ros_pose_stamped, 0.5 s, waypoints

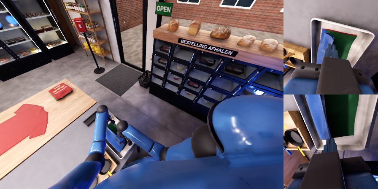R 340 43 87, -10 18 -98, 51 -84 -21, 2. L 513 149 86, -10 17 -98, 51 -83 -20, 2. Base. Camera 102 -28 903, 60 -23 -77, -36 -93 0
right_pose: {position: {x: 0.3401, y: 0.0430, z: 0.0870}, orientation: {x: -0.958, y: -0.266, z: 0.026, w: 0.100}}
right_gripper: {position: 0.0021}
left_pose: {position: {x: 0.5126, y: 0.1486, z: 0.0863}, orientation: {x: -0.957, y: -0.270, z: 0.026, w: 0.098}}
left_gripper: {position: 0.0020}
base: {forward: 0.0000, left: 0.0000, turn_left: 0.000}

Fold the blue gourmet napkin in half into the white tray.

right_pose: {position: {x: 0.3530, y: 0.0216, z: 0.0639}, orientation: {x: -0.954, y: -0.265, z: 0.036, w: 0.133}}
right_gripper: {position: 0.0005}
left_pose: {position: {x: 0.5256, y: 0.1272, z: 0.0638}, orientation: {x: -0.954, y: -0.268, z: 0.037, w: 0.131}}
left_gripper: {position: 0.0000}
base: {forward: -0.0002, left: 0.0003, turn_left: 0.000}
